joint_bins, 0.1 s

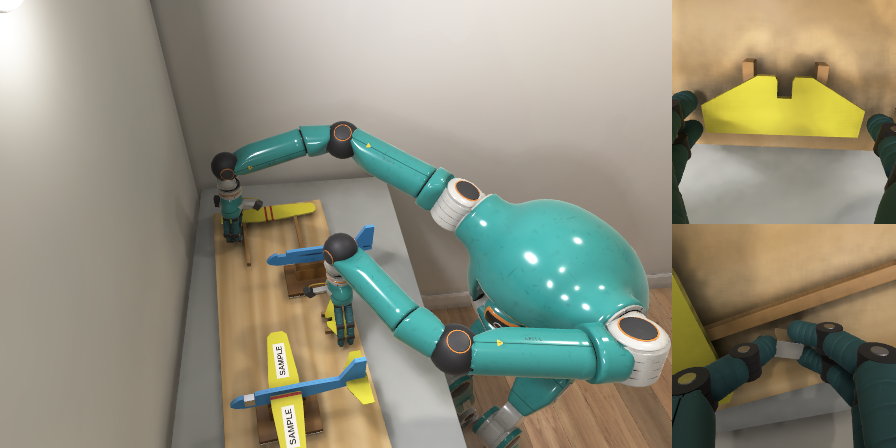R joints 133 93 -124 56 -60 78 110, 525 -619 39, 2 0 -100, 60 80 1, 10, tips 0 -13 144, 12 11 144, -12 17 147. L joints 125 -2 -62 56 -100 100 -28, 432 -234 34, 0 0 -100, -35 -94 0, 124, tips 0 71 145, 12 -70 147, -12 -69 147. Torso joints 329. Base. Camera 825 348 1022, -39 -60 -70, -84 54 1

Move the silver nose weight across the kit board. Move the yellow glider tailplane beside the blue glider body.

133 129 130 128 124 134 130 0 128 128 128 128 128 128 128 128 128 128 128 128 128 128 128 128 250 128 128 128 128 128 127 128 128 128 128 128 128 128
